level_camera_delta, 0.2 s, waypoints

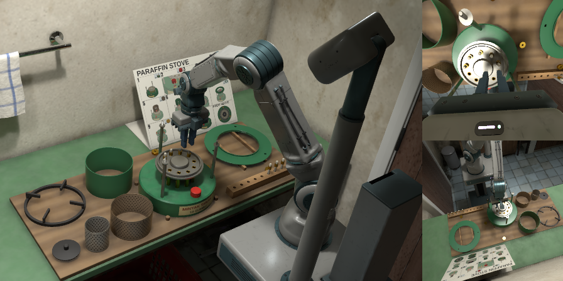R 47 1044 1441, 1 100 0, 80 0 60, 18. Base. Camera 1253, 7 58 81, 99 -12 0

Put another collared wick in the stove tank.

R551504528500500501500 B500500500
